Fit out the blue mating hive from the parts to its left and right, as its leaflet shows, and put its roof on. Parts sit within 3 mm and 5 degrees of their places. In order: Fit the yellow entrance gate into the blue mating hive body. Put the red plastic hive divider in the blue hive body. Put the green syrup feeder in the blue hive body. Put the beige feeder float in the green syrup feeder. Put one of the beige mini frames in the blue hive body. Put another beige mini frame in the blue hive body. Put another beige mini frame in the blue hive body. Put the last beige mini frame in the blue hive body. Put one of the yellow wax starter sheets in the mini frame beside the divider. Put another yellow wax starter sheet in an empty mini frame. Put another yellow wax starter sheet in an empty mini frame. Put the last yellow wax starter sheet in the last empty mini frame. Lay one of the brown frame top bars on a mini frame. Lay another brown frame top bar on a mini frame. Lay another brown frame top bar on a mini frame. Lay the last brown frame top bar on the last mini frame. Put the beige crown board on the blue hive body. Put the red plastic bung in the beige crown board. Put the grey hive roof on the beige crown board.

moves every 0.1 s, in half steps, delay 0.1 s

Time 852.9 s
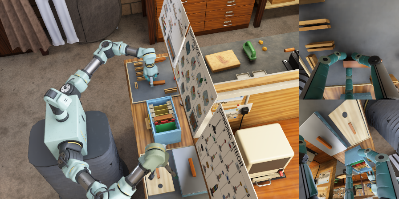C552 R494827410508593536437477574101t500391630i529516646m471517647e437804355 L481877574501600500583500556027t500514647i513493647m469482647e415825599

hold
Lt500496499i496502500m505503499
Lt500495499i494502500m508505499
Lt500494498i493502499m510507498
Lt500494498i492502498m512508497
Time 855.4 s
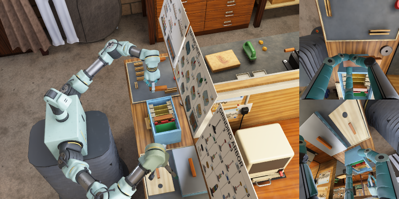C552 R494827410508593536437477574101t500391630i529516646m471517647e437804355 L484844534493600499579506561016t500508646i507496647m472484648e430804575

L514470361498494506500
L515488359498494506500
L515504364
L512514374498496503500
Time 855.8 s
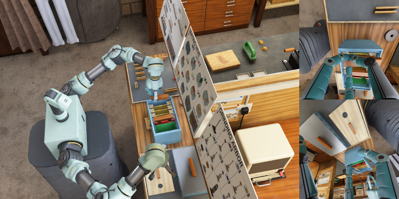C552 R494827410508593536437477574101t500391630i529516646m471517647e437804355 L486839512490599498576509564016t500508646i507496647m472484648e438799558

L508522403499498502500
L506522432
L502518463
hold
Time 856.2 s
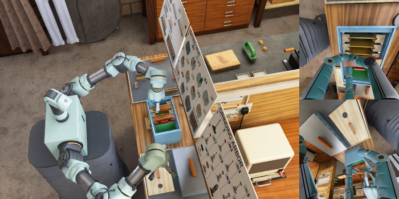C552 R494827410508593536437477574101t500391630i529516646m471517647e437804355 L488842497488599498575510565016t500508646i507496647m472484648e443801545

hold
hold
hold
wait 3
L496498502
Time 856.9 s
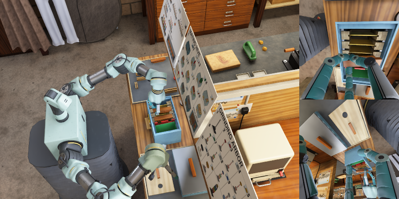C552 R494827410508593536437477574101t500391630i529516646m471517647e437804355 L488843496488599497575511565016t500508646i507496647m472484648e444802544

L495498504e506510499
hold
hold
hold
hold
